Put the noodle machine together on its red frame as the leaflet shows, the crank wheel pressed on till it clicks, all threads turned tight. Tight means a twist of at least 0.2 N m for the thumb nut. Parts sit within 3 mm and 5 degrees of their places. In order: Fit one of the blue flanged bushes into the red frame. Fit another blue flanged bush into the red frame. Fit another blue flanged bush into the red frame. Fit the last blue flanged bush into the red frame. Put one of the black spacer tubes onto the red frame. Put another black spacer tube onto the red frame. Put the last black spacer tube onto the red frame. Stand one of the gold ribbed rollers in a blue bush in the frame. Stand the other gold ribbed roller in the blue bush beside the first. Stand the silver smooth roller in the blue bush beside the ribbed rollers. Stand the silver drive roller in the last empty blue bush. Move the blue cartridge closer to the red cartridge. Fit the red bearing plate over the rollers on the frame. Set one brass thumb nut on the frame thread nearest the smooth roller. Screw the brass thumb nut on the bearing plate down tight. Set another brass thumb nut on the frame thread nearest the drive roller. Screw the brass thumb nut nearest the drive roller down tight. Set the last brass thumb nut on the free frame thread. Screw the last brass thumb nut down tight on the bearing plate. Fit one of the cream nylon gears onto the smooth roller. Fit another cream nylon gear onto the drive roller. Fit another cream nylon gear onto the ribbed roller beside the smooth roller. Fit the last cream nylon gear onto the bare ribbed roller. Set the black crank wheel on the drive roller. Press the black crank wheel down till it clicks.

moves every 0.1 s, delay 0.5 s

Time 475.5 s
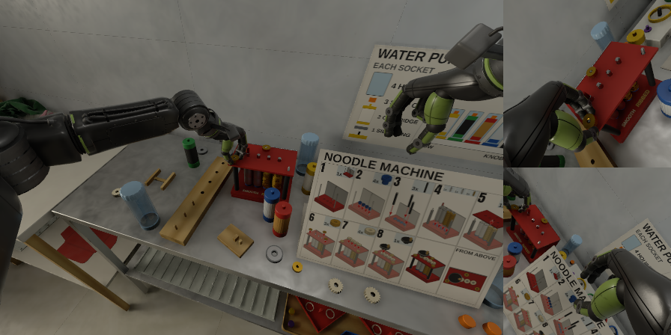C543 R568556329500600500484500599035t515522625i524572626m507571625r490540566l478539559e628533260 L488606371500600500439500421018t516470624i524437625m506437625r490458556l478458551e412550307 E501543

L498499500499464500500t500503500i500497500m500497500
L499499499499456500500i500497500m500497500
L500499499500454500500
L500499499500453501500i500498500
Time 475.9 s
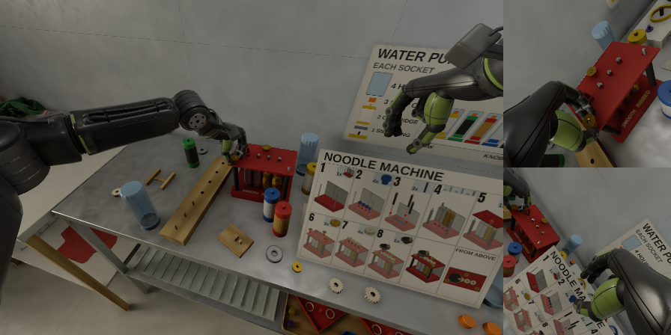C543 R568556329500600500484500599035t515522625i524572626m507571625r490540566l478539559e628533260 L488605371500600500441500419019t516471624i524437625m506437625r490457556l478458551e412550307 E501543

L500499499500452501500
L500499499500452500500m500498501r500501501
L500499499499452500500m500498500e549497508
L500498499499452500500t503497499m500499500
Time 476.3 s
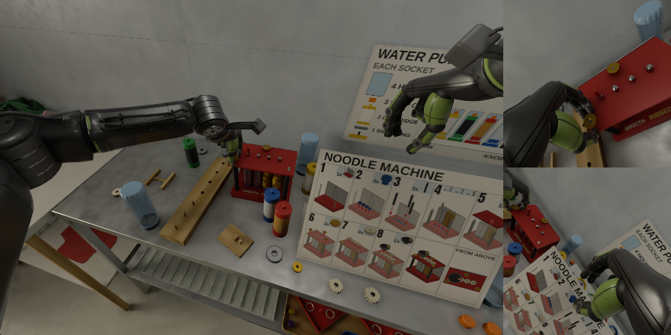C543 R568556329500600500484500599035t515522625i524572626m507571625r490540566l478539559e628533260 L488606372501600499490499400024t516474624i524434625m506434625r490457556l478458551e417548309 E501543

L500498499499452501500t506495500
L500500498499455500500t502498500r500501502l500501503
L500499498500457500500r500500503l500502504
L498499498500468500500t500501500r500500503
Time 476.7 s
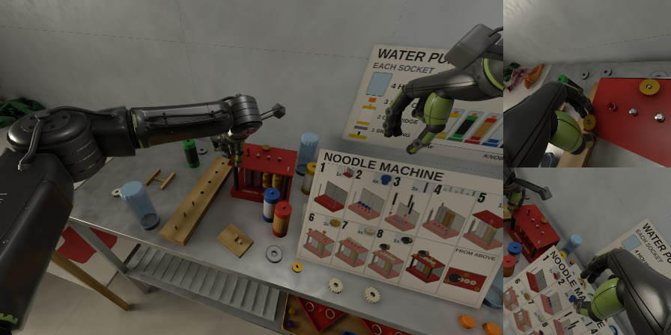C543 R568556329500600500484500599035t515522625i524572626m507571625r490540566l478539559e628533260 L488605372501600500556500417029t512477624i524433625m506433625r490457556l478458551e432549313 E501543

L498499497499485500500t499501500m500499500r500500503l501501503
L498499498500496500500r500500503l501501504
Lr499500503
Lt500501500i500499500
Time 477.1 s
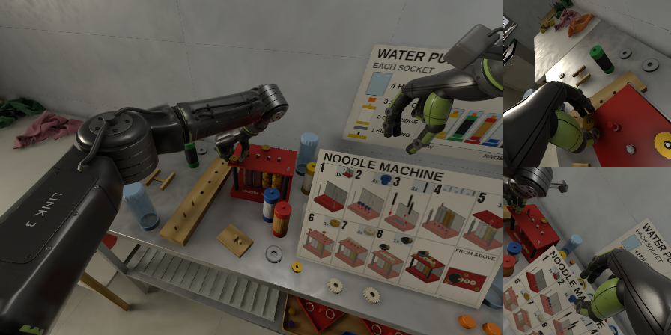C543 R568556329500600500484500599035t515522625i524572626m507571625r490540566l478539559e628533259 L488605372500600500596500472026t516473624i524433625m506432625r490458558l478459553e452550314 E501543

L499499499500501500500t500496500i500503500m500504500r500501504l500500502
L499499499500502500500
L499499499500503500500m500504500
L499499499500504500500t500499500i500503500m500504500
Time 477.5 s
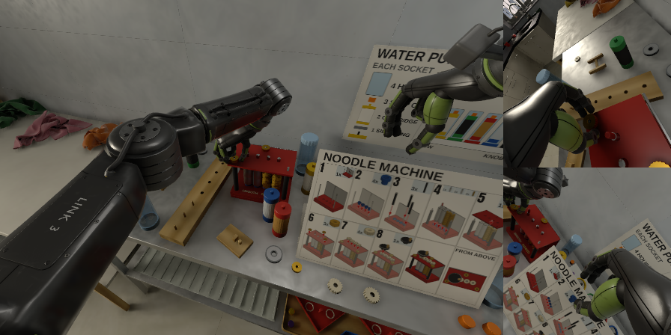C543 R568556329500600500484500599035t515522625i524572626m507571625r490540566l478539559e628533259 L488605372500600500600500494027t515474624i524433625m506432625r490458562l479461557e462553313 E501543

L498499499500513500500t500502500i500503500m500499500
L498499499501528500500i500503500m500499500
L499499499501540500500t500497499i499499500m500501499e457490503
L498499499500545500500t500492499i499501500m500504499r500500498l500500498
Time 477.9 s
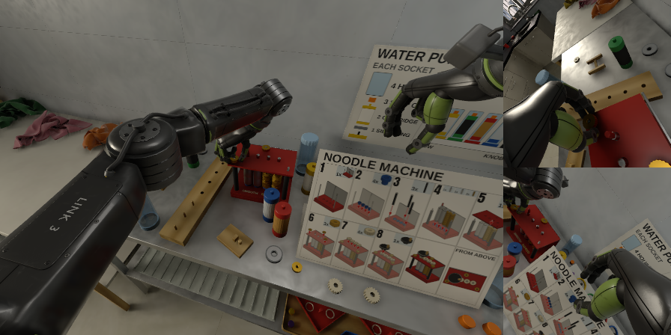C543 R568556329500600500484500599035t515522625i524572626m507571625r490540566l478539559e628533259 L488605372500600500600500492022t515472624i524435625m506435625r490459566l478461560e462553313 E501543

L498499498500547499500t500488497i499503499m500506498r500500497l501500497
L498499499500547499500t500487497i499505499m500506499r500500497
L498499500501547500500i499506498r500500497l501499497e457497493
L498499500501548500500t498488497r500500497
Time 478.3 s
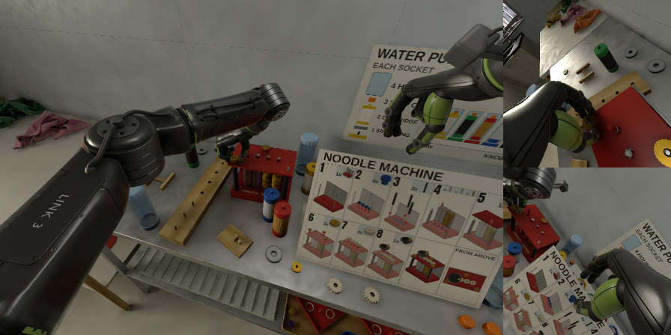C543 R568556329500600500484500599035t515522625i524572626m507571625r490540566l478539559e628533259 L487605372500600500593500464022t516473624i524438625m506435625r490459566l478461560e454552314 E501543

L498499500500548500500r500500497l500500498
L498500500500547499500m500505498r500500497l500500498e466504489
L498500500501546499500
L498500499501543499500r500499497l500499498e480504492
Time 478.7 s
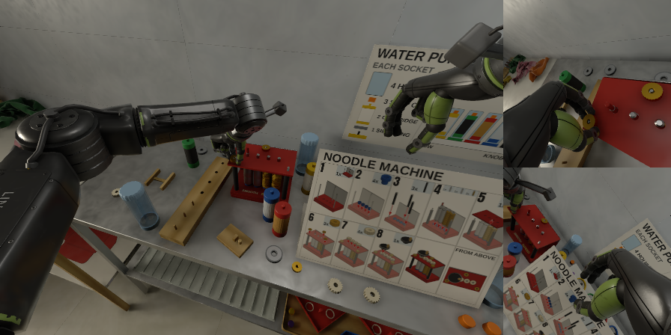C543 R568556329500600500484500599035t515522625i524572626m507571625r490540566l478539559e628533260 L488605372500600499549500413019t517471624i523437625m506437625r490459563l479461557e434548314 E501543

L498500500500539499500
L498499500500525499500e495503498
L498499500501509499500r499499499l500499498
hold
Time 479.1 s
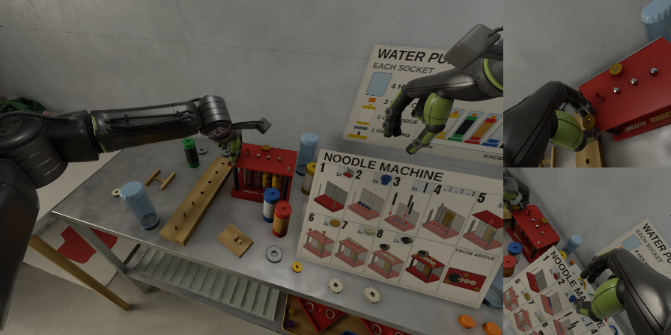C543 R568556329500600500484500599035t515522625i524572626m507571625r490540566l478539559e628533260 L488606371500600499480499402018t517471624i523437625m506438625r490459559l479460554e418549309 E501543

L498500500500500500500
Lt497489497r500499499
hold
Lt497491497i500504499m500504498
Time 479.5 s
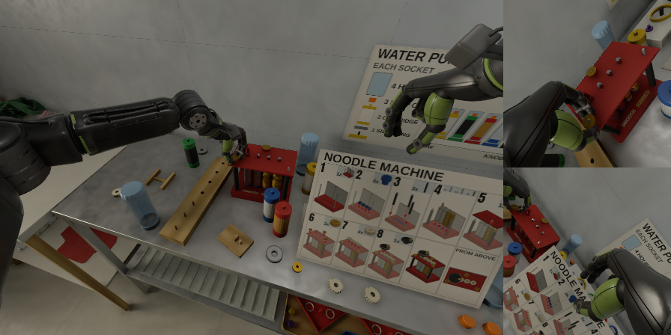C543 R568556329500600500484500599035t515522625i524572626m507571625r490540566l478539559e628533259 L488606371500600500439500421018t517470624i523437625m506437625r490459557l478459552e412550307 E501543

L498500501500497500500t499497499i500502499m500502499
L498500501500493500500t500501500i500499500m500499500r500501501
L498500500499480500500t500503500i499497500m500497500e504505502
L498500500499465500500t500503500i499496500m500496500
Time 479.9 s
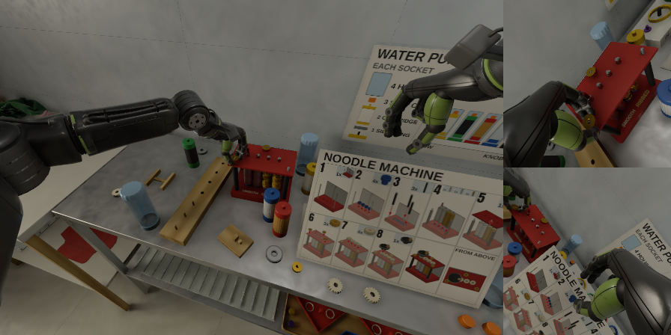C543 R568556329500600500484500599035t515522625i524572626m507571625r490540566l478539559e628533260 L488606371500600500438500421018t517470624i523437625m507437625r490457556l478458551e412550307 E501543

L499499499500456500500i500497500
L500499499500453500500
L501499499500453500500
L500499499500452500500e541497512
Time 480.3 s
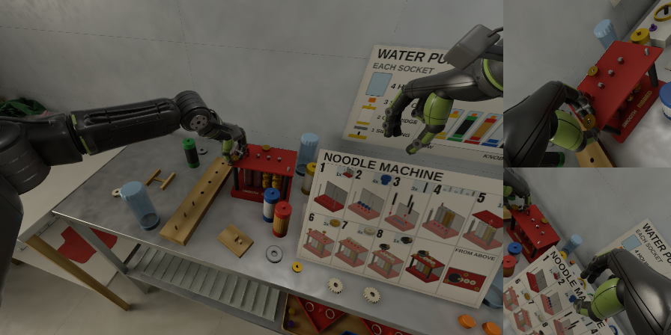C543 R568556329500600500484500599035t515522625i524572626m507571625r490540566l478539559e628533260 L488606372500600500445500417021t517472624i524436625m507437625r490458556l478458551e412550307 E501543

L500499499499452500500i500501500
L499499498499452501500t501499500e548497508
L500499499499452501500t503496499
L501499500500452500500t506495499
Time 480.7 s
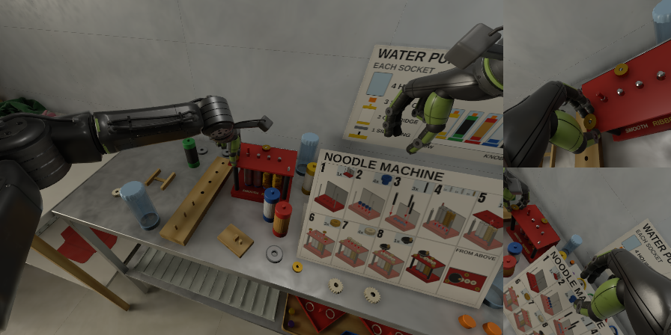C543 R568556329500600500484500599035t515522625i524572626m507571625r490540566l478539559e628533260 L488605372501600500505500400027t517475624i523433625m507433625r490458557l478458551e419550310 E501543

L502499500500454499500t510494500
L501500499499457500500t503498500i500499500m500499500r500501502l500500502e552506496
L499499497499466500500t499500500l500500503
L498499496500483500500t498502500r500501503
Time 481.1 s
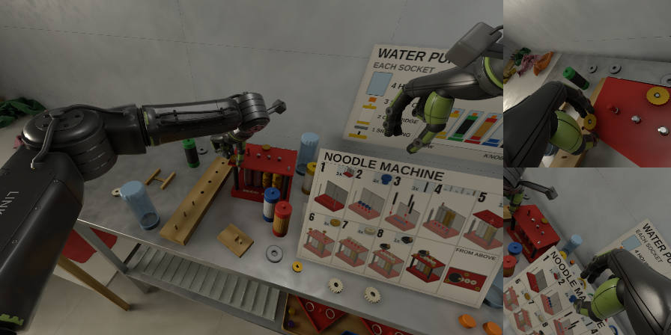C543 R568556329500600500484500599035t515522625i524572626m507571625r490540566l478539559e628533260 L487605372500600500569500427030t511478624i524434625m507433625r490458557l478458551e436549314 E501543

L498499497
L498499499500500500500r500500502l500501501
Lr500500502l500500502
Lt499500500i500499500r500500502l501502503
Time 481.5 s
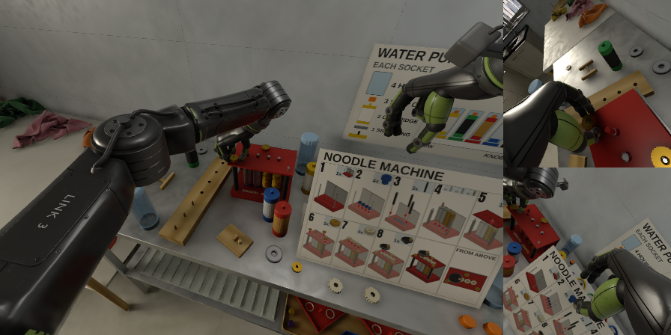C543 R568556329500600500484500599035t515522625i524572626m507571625r490540566l478539559e628533259 L488605372500600500599500484025t518473624i524433625m507432625r490459558l478458552e457551314 E501543

Lt499497501i500503501m500504501r500500505l501502505
L500499498500501500500
L499499498500503500500t499496500i500504500m500505500
L499500499500504500500t499495500i500505500m500502500
